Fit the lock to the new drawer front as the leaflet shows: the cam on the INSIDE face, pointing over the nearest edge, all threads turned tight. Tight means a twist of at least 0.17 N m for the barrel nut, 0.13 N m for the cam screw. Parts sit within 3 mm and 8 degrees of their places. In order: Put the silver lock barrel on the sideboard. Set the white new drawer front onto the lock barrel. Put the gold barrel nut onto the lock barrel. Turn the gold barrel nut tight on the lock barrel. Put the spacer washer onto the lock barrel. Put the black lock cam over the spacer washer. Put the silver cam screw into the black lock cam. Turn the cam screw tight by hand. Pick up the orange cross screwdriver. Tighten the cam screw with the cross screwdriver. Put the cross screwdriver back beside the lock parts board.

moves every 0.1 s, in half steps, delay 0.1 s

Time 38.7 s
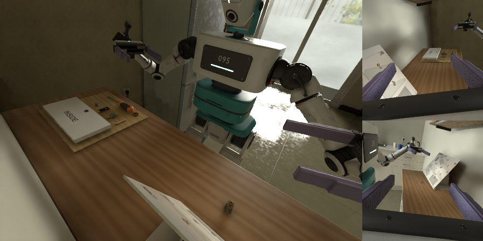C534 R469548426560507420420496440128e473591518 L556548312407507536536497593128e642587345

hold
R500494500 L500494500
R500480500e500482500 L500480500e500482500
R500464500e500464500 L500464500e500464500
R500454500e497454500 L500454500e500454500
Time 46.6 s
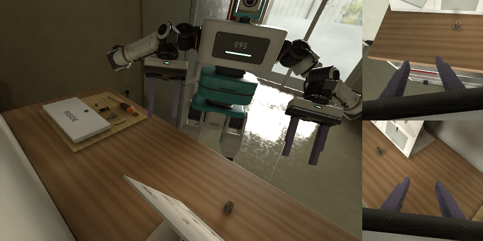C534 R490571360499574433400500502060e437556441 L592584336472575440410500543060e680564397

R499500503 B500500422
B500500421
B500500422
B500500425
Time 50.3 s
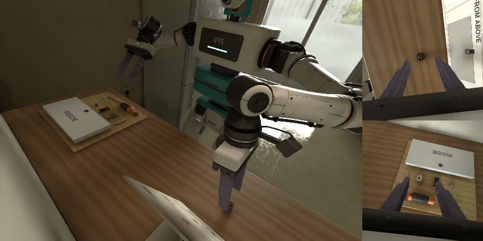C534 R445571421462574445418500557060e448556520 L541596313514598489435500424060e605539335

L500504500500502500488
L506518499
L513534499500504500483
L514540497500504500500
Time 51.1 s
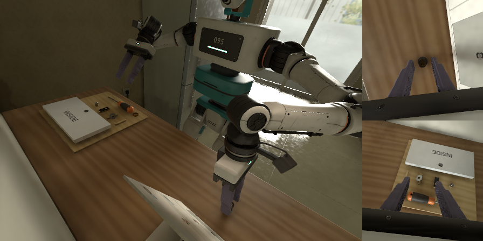C534 R445571421462574445418500557060e448556521 L544607312513598488432500426040e609542336

hold
L500500500
hold
L498500499500500500495
hold
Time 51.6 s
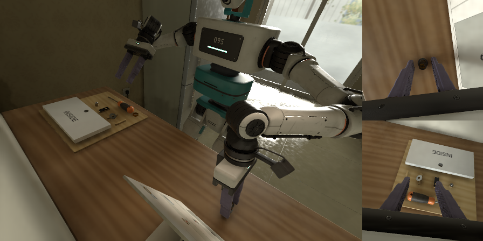C534 R445571421462574445418500557060e448556521 L544609312513598488432500426040e609543336

hold
hold
L502498501500500500495
hold
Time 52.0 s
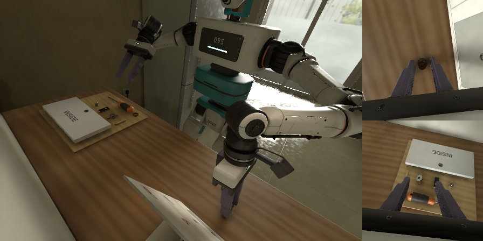C534 R445571421462574445418500557060e448556521 L544608312513598488432500426030e609543336

L500500500500500500495
hold
L500500500500500500495
L500500500
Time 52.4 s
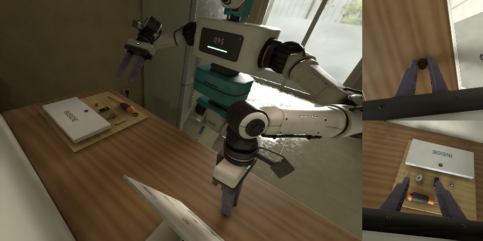C534 R445571421462574445418500557060e448556520 L544608312513598488432500426020e609543336

L500500500500500500495
hold
L500500500500500500495
hold
L500496500
L499472502500502500500
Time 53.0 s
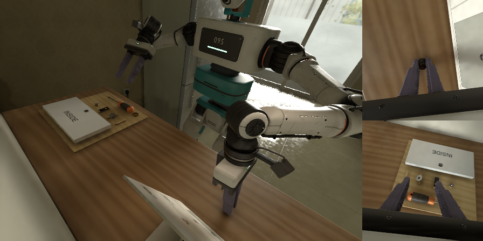C534 R445571421462574445418500557060e448556521 L544608312513598488432500426015e609542336

L494448508503510499500
L480450532508542498500
L463468557516574499500
L457486570516590499500
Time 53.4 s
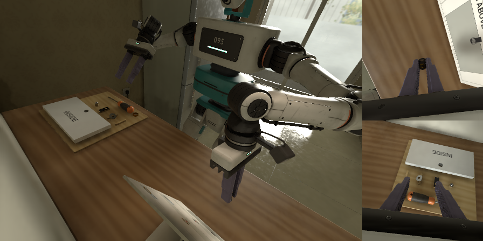C534 R445571421462574445418500557060e448556520 L541600317511599490418503443015e608540335

L456496571516594501500
L456500571515596503500
L456502571513596502500
L454502573512594504500
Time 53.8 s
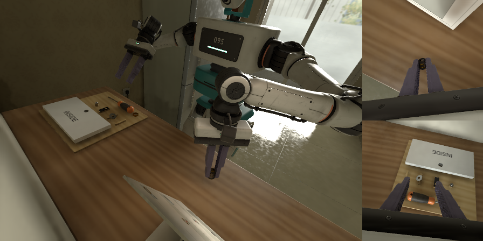C534 R445571421462574445418500557060e448556520 L531598332505600495401505512015e603540335

L454500573511594505500e471498500
L456498571509596508500
L457498573506596509500
L456500571505596511500
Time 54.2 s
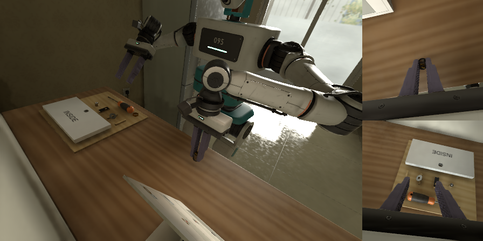C534 R445571421462574445418500557060e448556520 L520598350498600501440498580015e595541335

L456500571505596511500
L454500573504596512500
L454500573501594513500
L456500571500594514500
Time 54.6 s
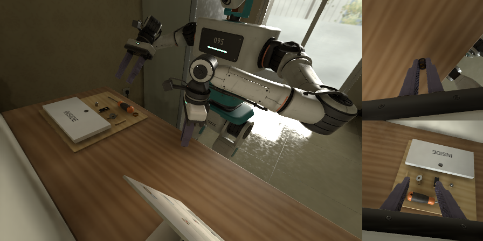C534 R445571421462574445418500557060e448556520 L510599366492600506509495599015e586543337

L459502566500590514500
L467512555498574513500
L476524542498554511500
L487534523500528507500
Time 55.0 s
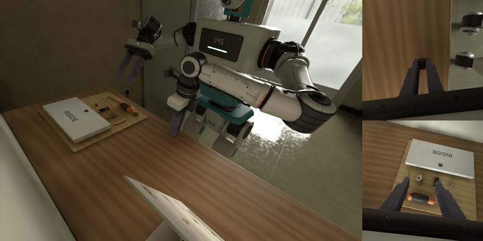C534 R445571421462574445418500557060e448556520 L504600377488599510558499582015e579544338

L495538507501508503500
L500524500
L500508500500500500500
hold
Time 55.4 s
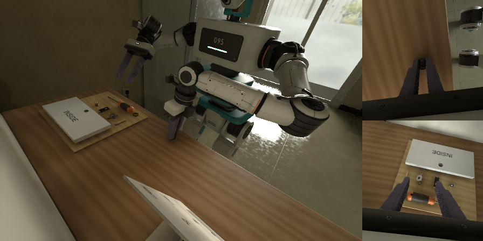C534 R445571421462574445418500557060e448556520 L502607379487599511564500577015e579548339

hold
L499504497
L498508496
L498510496499500502500
L497508498
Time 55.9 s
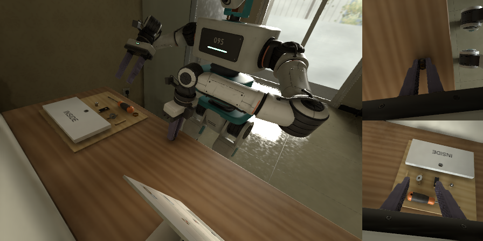C534 R445571421462574445418500557060e448556520 L502608379487598511564500577015e579548340

hold
L498502499500500500535
hold
hold
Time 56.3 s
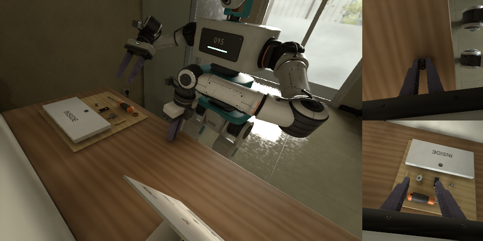C534 R445571421462574445418500557060e448556520 L502608378486598511564501577021e579548340

hold
hold
hold
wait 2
R482502497499500497505 L503476499500500500504
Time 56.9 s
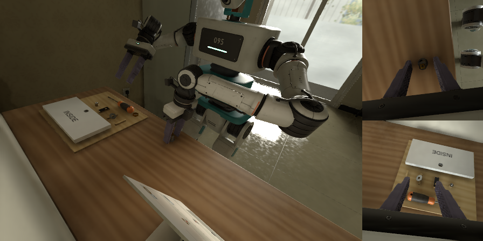C534 R445571421462574445418500557060e448556520 L502609378486598511564501577050e579549340

R463506494498498496514 L504452498500500500510
R445510491496498492500 L499440494499498502500
R435512489494498491524 L488444496501492503520
R426514488495496489500 L452456499500474507500
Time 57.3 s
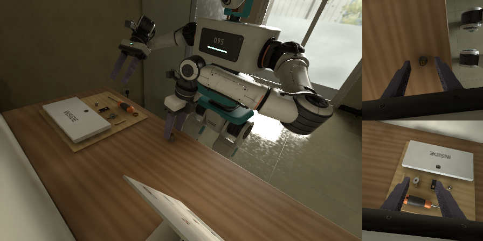C534 R436573419466575443417505556066e449556525 L502599378485598510563502578069e578544339

R421514487495496489516 L417470501499454512511
R418514485495498489500 L393476504500442517500
R420512486494498491510 L383480504502438521511
R420512486494496491500 L378482504505436525500
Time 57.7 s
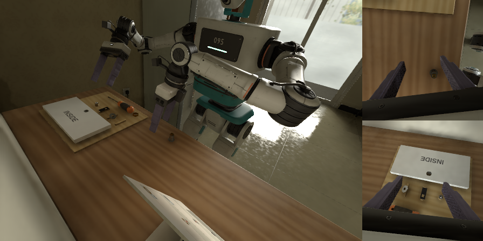C534 R421576417473576440417513554093e449556525 L486593378475597505538505593081e569542342

R420512486495496489510 L376480504506436526511
R420512486495498489500 L376480504510438528500
R421514487495498489509 L376480504513438531511
R421514487495498489500 L378480504514440532500
